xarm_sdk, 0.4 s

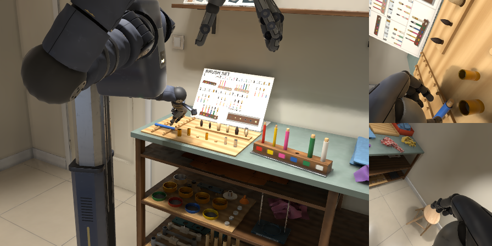R 315 -469 582, 0 0 -100, 100 0 0, 96, tips 15 -12 123, 21 106 124, 4 106 125, -13 107 122, -28 104 102. L 102 586 62, -45 22 -87, -44 -90 0, 17, tips 15 -25 125, 15 -69 125, 6 -43 75, -10 -41 66, -22 -39 59. Base. Camera 282 -1073 643, -7 94 -33, 100 9 3
right.set_servo_cartesian([315.4, -469.2, 581.8, -179.9, -0.1, 89.9])
right.set_gripper_position(850)
right.move_thumb(14.9, -12.0, 123.1)
right.move_index(21.1, 105.6, 124.2)
right.move_middle(3.9, 106.3, 125.3)
right.move_ring(-12.6, 106.7, 121.6)
right.move_little(-28.2, 104.3, 102.2)
left.set_servo_cartesian([102.0, 586.0, 62.1, 179.7, 30.0, -26.3])
left.set_gripper_position(147)
left.move_thumb(15.1, -24.6, 124.6)
left.move_index(15.5, -69.3, 125.1)
left.move_middle(6.1, -43.3, 74.5)
left.move_ring(-10.1, -40.7, 65.8)
left.move_little(-21.7, -39.3, 59.4)
base.move(0.0, 0.0, 0.0)

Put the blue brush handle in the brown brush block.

right.set_servo_cartesian([315.5, -469.1, 581.8, -179.9, -0.1, 89.9])
left.set_servo_cartesian([103.3, 584.3, 40.6, 179.7, 30.0, -26.3])
left.set_gripper_position(109)
left.move_thumb(15.1, -28.7, 123.6)
left.move_index(15.5, -67.3, 125.1)
left.move_middle(6.1, -44.3, 74.5)
left.move_ring(-10.1, -39.7, 65.8)
left.move_little(-21.4, -39.2, 59.2)
